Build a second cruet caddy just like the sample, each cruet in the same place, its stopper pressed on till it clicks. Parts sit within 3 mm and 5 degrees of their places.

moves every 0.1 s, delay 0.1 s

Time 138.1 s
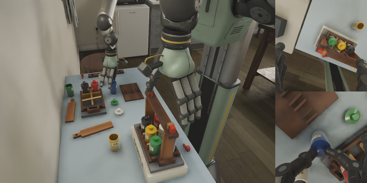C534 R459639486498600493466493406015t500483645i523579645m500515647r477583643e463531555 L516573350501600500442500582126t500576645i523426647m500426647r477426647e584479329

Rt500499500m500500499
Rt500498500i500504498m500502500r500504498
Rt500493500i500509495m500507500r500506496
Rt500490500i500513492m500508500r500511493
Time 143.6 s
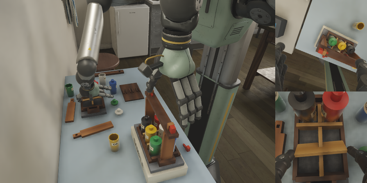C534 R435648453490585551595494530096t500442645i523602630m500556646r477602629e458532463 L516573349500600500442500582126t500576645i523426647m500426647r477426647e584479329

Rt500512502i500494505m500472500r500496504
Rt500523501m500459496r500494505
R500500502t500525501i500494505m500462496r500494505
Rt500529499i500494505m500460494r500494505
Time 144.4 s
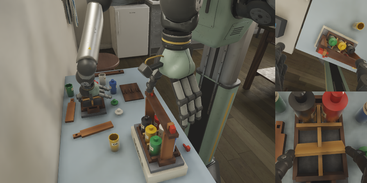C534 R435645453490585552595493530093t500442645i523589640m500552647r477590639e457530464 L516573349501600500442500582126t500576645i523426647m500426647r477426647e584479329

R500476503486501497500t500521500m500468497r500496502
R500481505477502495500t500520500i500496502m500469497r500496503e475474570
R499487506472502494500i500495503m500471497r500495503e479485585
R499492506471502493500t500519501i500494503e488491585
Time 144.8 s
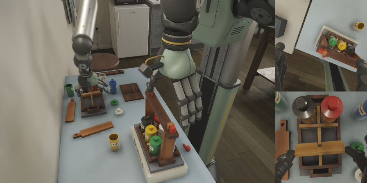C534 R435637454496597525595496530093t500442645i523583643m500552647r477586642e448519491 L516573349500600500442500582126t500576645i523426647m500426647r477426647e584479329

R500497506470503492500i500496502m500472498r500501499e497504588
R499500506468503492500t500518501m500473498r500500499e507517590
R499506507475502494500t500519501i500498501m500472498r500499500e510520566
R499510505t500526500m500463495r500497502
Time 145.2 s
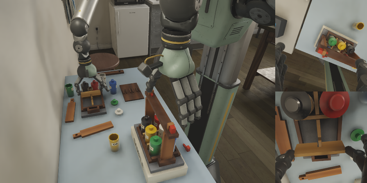C534 R435638455507598484596498528093t500441645i523579645m500552647r477584642e449524525 L516573350501600500442500581126t500576645i523426647m500426647r477426647e584479329

R500510501496500499500t500528499m500461494r500495502
Ri500499500m500460494r500496502
R501501500t500528499r500498501
Rr500498501
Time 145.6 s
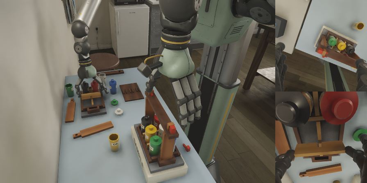C534 R434641455508598480596498528093t500442645i523577645m500552647r477580645e449526527 L516573349501600500442500582126t500576645i523426647m500426647r477426647e584479329

hold
hold
hold
R501502500
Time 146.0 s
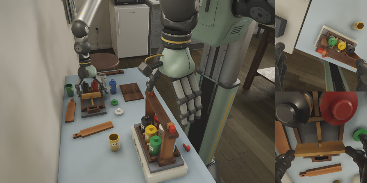C534 R435641456507598480596498528093t500442645i523577645m500552647r477578645e450526527 L516573350501600500442500582126t500576645i523426647m500426647r477426647e584479329

R501504501499500499500
R501505502498500499500
R501505502498500499500
R501505501
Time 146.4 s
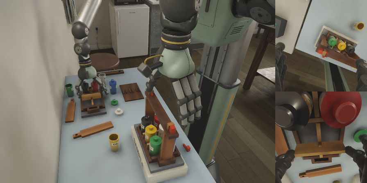C534 R435643456509597478596497528093t500442645i523577645m500552647r477578645e450527528 L516573350501600500442500582126t500576645i523426647m500426647r477426647e584479329

R501505501
R501505500
R501504500
R501504500
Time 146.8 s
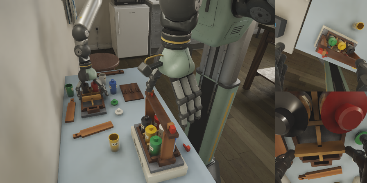C534 R435645456509597478596497528093t500442645i523577645m500552647r477578645e450529527 L516573349501600500442500582126t500576645i523426647m500426647r477426647e584479329

R501505501
R501505501
R501505501
R501505500
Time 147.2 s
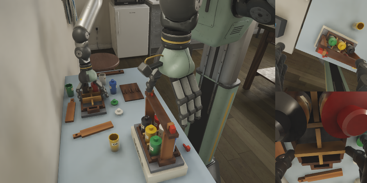C534 R435648456509597478596497528093t500442645i523577645m500552647r477578645e450530526 L516573349501600500442500582126t500576645i523426647m500426647r477426647e584479329

R501505500
R501505501
R501504501
R501502501
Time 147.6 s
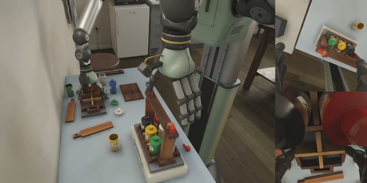C534 R435650456509597478596497528093t500442645i523577645m500552647r477578645e450531525 L516573349501600500442500582126t500576645i523426647m500426647r477426647e584479329

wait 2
R501501501t500521500m500469497
R501500501t500507501m500489501
Rt500499500m500500501
Rm500501500
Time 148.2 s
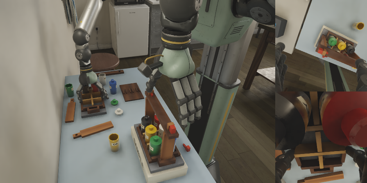C534 R435650456509597478596497528095t500441645i523577645m500554647r477578645e450531525 L516573349501600500442500582126t500576645i523426647m500426647r477426647e584479329

Rt500499500
Rm500500499
Rt500498501m500502500
Rt500494500i500508496m500507500r500508496
Rt500492500i500516491m500509500r500514492
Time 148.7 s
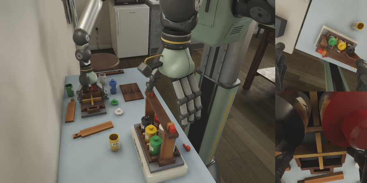C534 R435650456509597478596497528100t500438645i523578645m500556646r477578645e450532525 L516573349501600500442500582126t500576645i523426647m500426647r477426647e584479329

Rt500495500i500517490m500506500r500519488
R501495500t500498500i500515490r500513491
R501482500t500501500i500510492r500511492
R502470500t500502500i500507494r500507494
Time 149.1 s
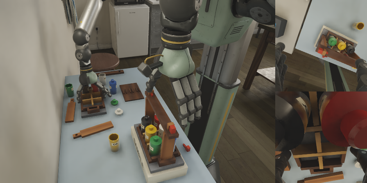C534 R435649456509597478596497528113t500433645i523596634m500563647r477596634e450530527 L516573349501600500442500582126t500576645i523426647m500426647r477426647e584479329

R507471502501500500500t500502500
R515478505t500501500i500503498m500498500
R524482508503500500500t500503500m500494500r500503497
R530483510505499501500t500506500m500491500r500504496e501488506
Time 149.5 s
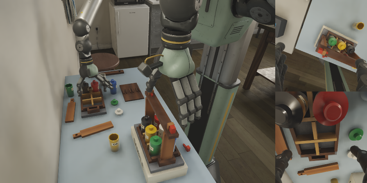C534 R439638458509597479596497527110t500434645i523603629m500562647r477598633e451525532 L516573349501600500442500582126t500576645i523426647m500426647r477426647e584479329

R533483513506500501500t500510500m500489500e502490507
R531483516507500501500t500510500m500489500e503498509
R528483522507500500500t500508499m500489500
R524482527507500500500t500507499m500489500
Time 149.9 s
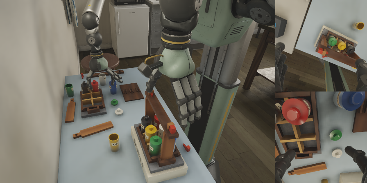C534 R452631464507599488596496528088t500444645i523603629m500550646r477598633e453522537 L516573349501600500442500582126t500576645i523426647m500426647r477426647e584479329

R516483531507500501500t500507500m500488500
R510484533507500501500t500508500m500488500
R507486532506500500500t500509500m500488500
R504490528504500500500t500509500m500488500
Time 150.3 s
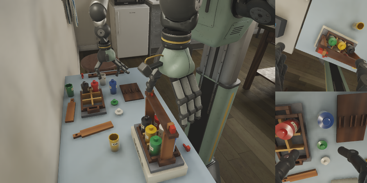C534 R458624478506600498596495527067t500451645i523603629m500536646r477598633e457519546 L516573350501600500442500582126t500576645i523426647m500426647r477426647e584479329

R503495522503500500500t500509500m500489500
R503500515t500509500m500495500
R502506508501500500500t500510500m500496500
R501510503t500511500
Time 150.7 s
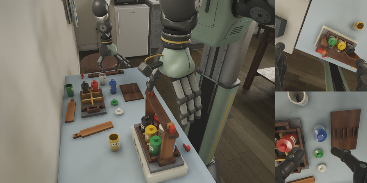C534 R459622486506600501596494527046t500461645i523603629m500525647r477598633e460520551 L516573350501600500442500582126t500576645i523426647m500426647r477426647e584479329

R501507500t500512500
Rt500503500m500494499r500504496
Rt500509497i500497502m500483494r500502498
Rt500502500i500500499m500501500r500505496
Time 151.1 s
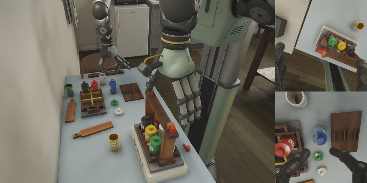C534 R459625486506600501596494527033t500471645i523602629m500521646r477598633e459521550 L516573349501600500442500582126t500576645i523426647m500426647r477426647e584479329

Rt500503499i500501499m500501500r500505496
Rt500501501m500509503
hold
R501499499m500504501
